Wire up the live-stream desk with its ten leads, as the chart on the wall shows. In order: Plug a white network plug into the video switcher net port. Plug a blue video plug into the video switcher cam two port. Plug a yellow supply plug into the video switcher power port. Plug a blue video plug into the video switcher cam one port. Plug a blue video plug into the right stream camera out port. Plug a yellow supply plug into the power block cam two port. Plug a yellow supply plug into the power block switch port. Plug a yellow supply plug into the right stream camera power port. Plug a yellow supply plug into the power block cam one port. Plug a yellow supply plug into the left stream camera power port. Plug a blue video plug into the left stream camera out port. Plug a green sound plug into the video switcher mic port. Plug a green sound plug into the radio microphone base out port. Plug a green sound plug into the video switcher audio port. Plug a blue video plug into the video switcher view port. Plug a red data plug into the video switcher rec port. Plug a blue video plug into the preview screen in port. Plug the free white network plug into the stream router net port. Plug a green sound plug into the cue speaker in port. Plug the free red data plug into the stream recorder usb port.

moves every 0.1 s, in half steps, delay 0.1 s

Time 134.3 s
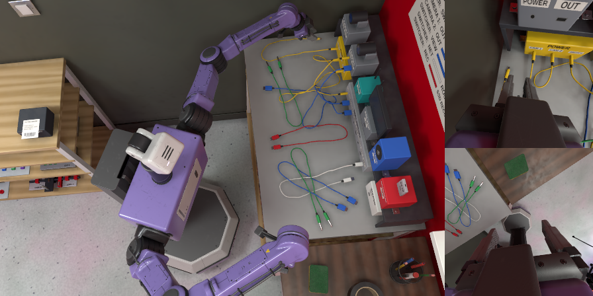C569 R525806286500600500470500405094e453768247 L571861522559580510505509401024e468829473

L539546555495502509500
L532524544501500504500
hold
L508496515505498497500
L503498505
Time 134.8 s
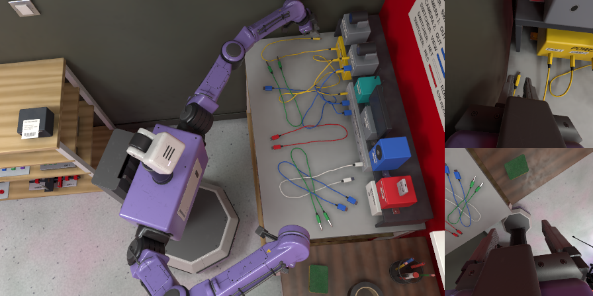C569 R526807286500600500470500405094e453768247 L577867530556583508503508400024e484816469

hold
hold
R500500500 L503508499501500496497
L504518499501500492496
L506532500500502487500
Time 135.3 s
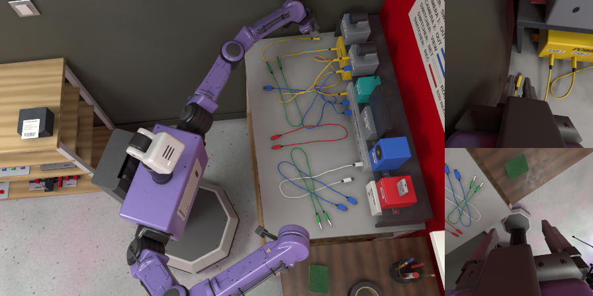C569 R526807286500600500470500405094e453768247 L577868530558581510504509400020e483817469

L506544502500502485500
L504546501
L502542501501500492500
L502530501
L500520500501500498500
